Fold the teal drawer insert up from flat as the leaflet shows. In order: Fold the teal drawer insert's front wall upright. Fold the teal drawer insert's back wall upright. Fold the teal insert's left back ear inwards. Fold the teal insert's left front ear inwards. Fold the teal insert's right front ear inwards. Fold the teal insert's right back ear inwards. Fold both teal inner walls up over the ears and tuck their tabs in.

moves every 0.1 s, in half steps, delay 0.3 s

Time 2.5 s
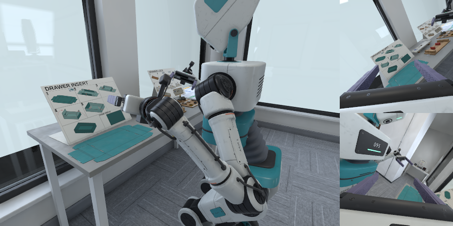C519 R516542502479512403406469516128e586582555 L464543407449514585583533545128e549589346

hold
R500496500 L500496500
R500484500e500484500 L500484500e500484500
R500468500e501466498 L500468500e502466501
R500456500e500456500 L500456500e500456500
R500450500e497454503 L500450500e495454493
R500450500e496456505 L500450500e494456492
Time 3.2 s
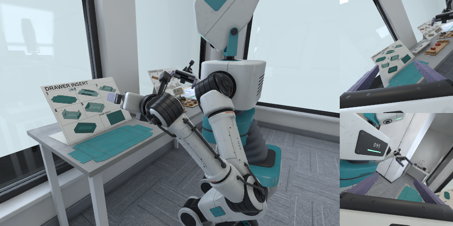C519 R516539502479512403406469516128e586580555 L463540407449514585583534545128e549587346

R500458500e499460502 L500458500e498460499
R500462500e500462500 L500462500e500462503
R500462500e501462498 L500462500e500462503
R500462500e501460498 L500462500e502460501
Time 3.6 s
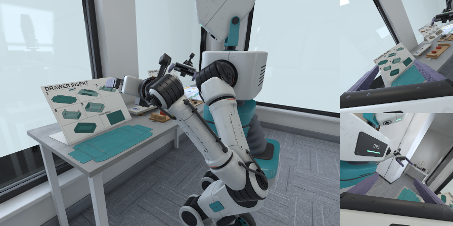C519 R516529502479512403406469516128e586570556 L463531407448514584583533545128e548577345

R500462500e501460498 L500462500e502460501
R500468500e503464497 L500468500e505464507
R500482500e505476497 L500482500e508476509
hold
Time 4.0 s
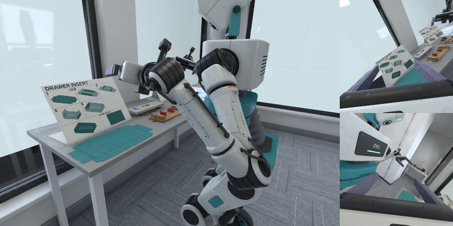C519 R516519502479512403406469516128e586561556 L464521407449514585583533545128e548568345

hold
hold
hold
hold
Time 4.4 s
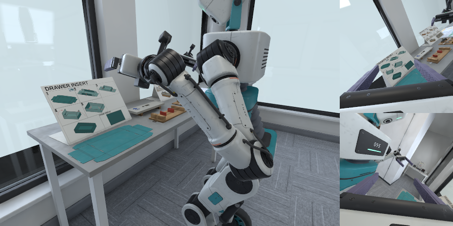C519 R516516502479512403406469516128e586556555 L464518407448514585583533545128e549563346

B500500502
B500500507
B500500514
B500500522
B500500530
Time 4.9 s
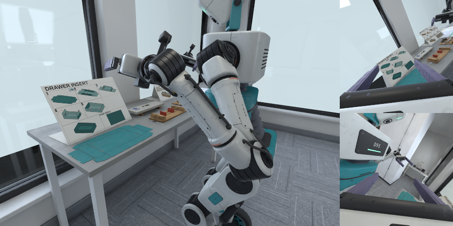C519 R516516502479512403406469516128e586556555 L464518407448514584583534545128e549563346

B500500537
R498500499 L500500497 B500500543
B500500549
B500500555
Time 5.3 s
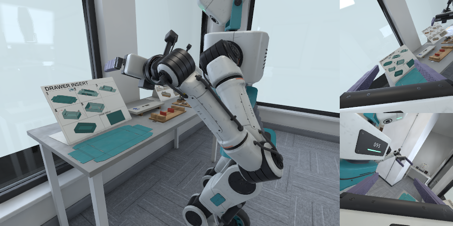C519 R513516499484512402406469511128e579556556 L465518401444514582580534549128e555563345

B500500561
B500500566
B500500570
B500500573
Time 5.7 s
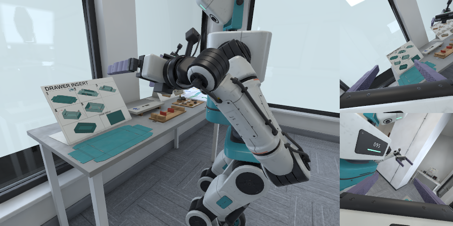C519 R505516489498512401405469498128e561556554 L472518385433514573573534560128e570563342

B500500576
B500500578
R500498500500500500500 L501500498 B500500580
B500500581
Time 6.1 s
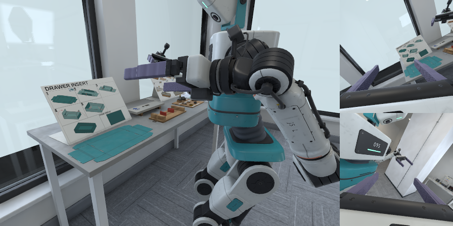C519 R496516473519512403408469478128e537556548 L486518364419514557558534574128e591563343

R501500498 B500500581
B500500580
R500500500 B500500579
B500500577
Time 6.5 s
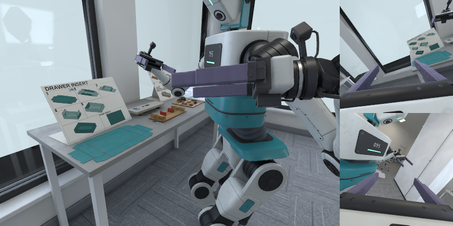C519 R490516449546512412417469453128e511556535 L511518342407514533536534587128e615563350

B500500574
L499498502 B500500570
B500500567
B500500562
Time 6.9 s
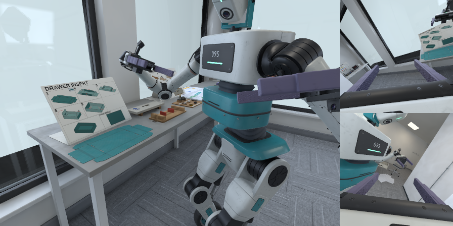C519 R491516427566512426431469434128e490556515 L537518328401514509513533593128e636563362

B500500557
B500500551
B500500544
R499500502 B500500538
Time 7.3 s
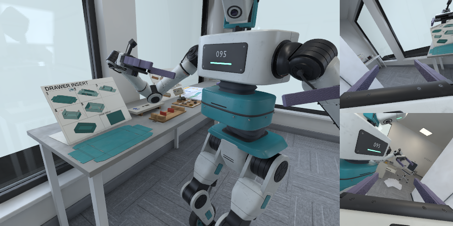C519 R496516409580512441447469421128e476556496 L561517323402514488493534594128e651563375

L497500500 B500500531
B500500524
B500500517
R499500502 B500500509
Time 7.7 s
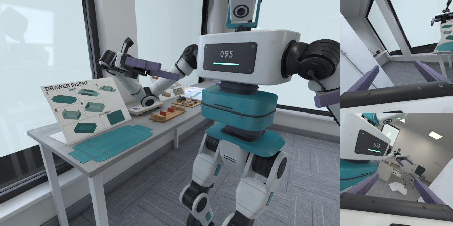C519 R501516398587512453458469415128e469556481 L578517322404514474480534592128e660563387

B503500502
B512500500
B525500500
B538500500
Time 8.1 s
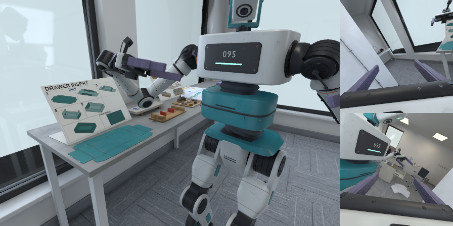C519 R503516394590512458463469412128e467556475 L584517322406514469475533591128e663563391

B549500500
B556500500
B559500500
B559500500
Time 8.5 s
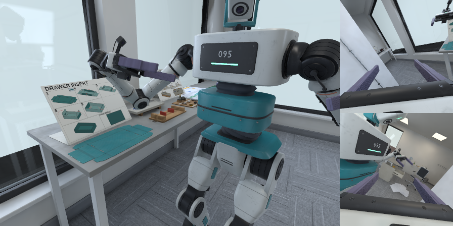C519 R496516387590512458463469413128e460556468 L577517315406514469475534591128e655563384

B555500500
L500500500 B547500500
B536500500
B524500500
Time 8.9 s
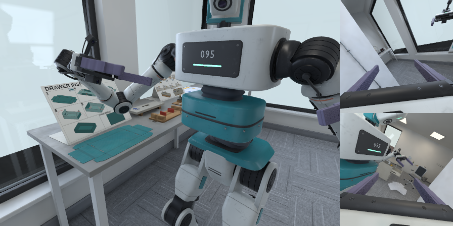C519 R480516371590512458463469413128e442556450 L561517299406514469475533591128e637563366

B511500500
B502500497
B498500491
B499500483
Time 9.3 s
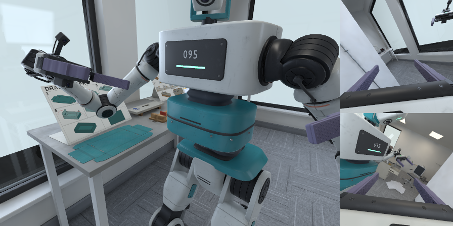C519 R465516357590512458463469412128e429556438 L546518284406515469475533591128e625563354

B500500474
L497500500 B501500466
B501500460
B501500453
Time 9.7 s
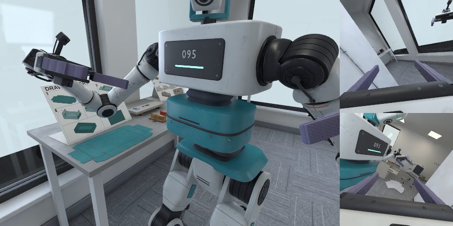C519 R464516358589512456461469413128e430556440 L544517284405514471477534591128e623563351

B500500447
R499500502 B500500441
L499500502 B500500436
B500500431
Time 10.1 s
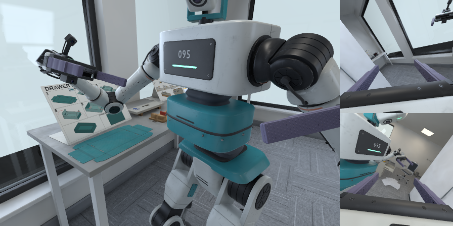C519 R460516367584512446452469418128e436556454 L530517284403514482487533593128e616563341

B500500428
R502500501 L500500500 B500500425
B500500422
R500500500500502500500 B500500420
